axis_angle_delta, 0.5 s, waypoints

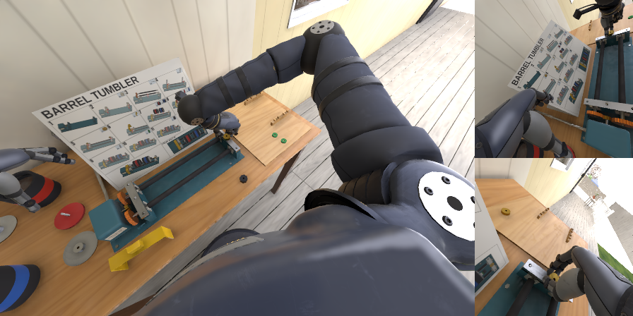R 483 -157 921, 1 0 -100, 30 -95 0, 9, tips 26 37 122, 23 58 125, 4 64 126, -11 43 56, -22 42 51. L 431 301 1041, 0 0 -100, -87 50 0, 96, tips 15 12 123, 21 -106 124, 4 -106 125, -13 -107 122, -28 -104 102. Base. Camera 114 -30 1387, 47 -22 -85, -43 -90 0

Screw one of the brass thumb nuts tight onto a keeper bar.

right position: -0.5 0.5 -0.1; rotation: 0.01 0.04 -1.00 27.3; gripper: 0.0; thumb: -0.8 1.9 -0.7; index: -0.3 -1.3 -0.5; middle: 0.1 -1.9 -0.7; ring: 0.1 -0.1 0.0; little: 0.0 0.0 0.0
left position: -0.1 0.0 0.0; rotation: -0.44 -0.49 0.75 0.6
base: 0.0 0.0 -0.1
